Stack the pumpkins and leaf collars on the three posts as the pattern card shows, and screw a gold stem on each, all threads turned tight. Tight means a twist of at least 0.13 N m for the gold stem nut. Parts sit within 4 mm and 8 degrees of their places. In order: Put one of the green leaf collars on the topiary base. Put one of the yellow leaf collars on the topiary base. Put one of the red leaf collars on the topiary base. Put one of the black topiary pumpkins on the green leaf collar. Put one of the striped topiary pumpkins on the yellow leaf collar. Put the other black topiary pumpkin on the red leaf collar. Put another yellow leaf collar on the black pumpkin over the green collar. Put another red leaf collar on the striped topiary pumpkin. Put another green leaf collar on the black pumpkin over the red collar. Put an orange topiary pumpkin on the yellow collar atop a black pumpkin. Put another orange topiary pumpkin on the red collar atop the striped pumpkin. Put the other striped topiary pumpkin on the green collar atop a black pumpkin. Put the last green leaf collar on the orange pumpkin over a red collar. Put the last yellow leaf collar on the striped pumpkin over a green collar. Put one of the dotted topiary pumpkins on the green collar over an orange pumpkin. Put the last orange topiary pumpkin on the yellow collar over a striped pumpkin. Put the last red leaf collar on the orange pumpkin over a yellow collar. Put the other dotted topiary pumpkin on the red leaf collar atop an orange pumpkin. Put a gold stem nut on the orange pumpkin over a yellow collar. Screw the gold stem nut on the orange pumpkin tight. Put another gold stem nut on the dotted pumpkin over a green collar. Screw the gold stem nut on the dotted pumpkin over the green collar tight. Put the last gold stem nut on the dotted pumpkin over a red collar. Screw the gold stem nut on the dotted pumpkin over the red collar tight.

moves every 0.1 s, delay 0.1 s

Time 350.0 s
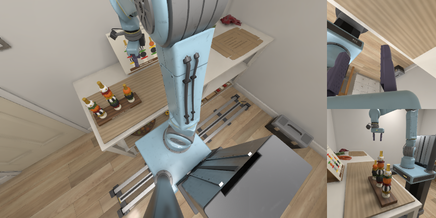C562 R470588367500600500501500600050e505512299

hold
hold
hold
hold
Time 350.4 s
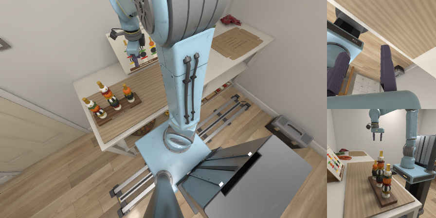C562 R470588367500600500501500600050e505512299

hold
hold
hold
hold
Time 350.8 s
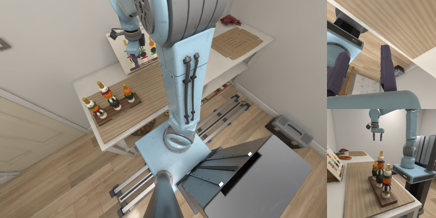C562 R470588367500600500501500600050e505512299

done
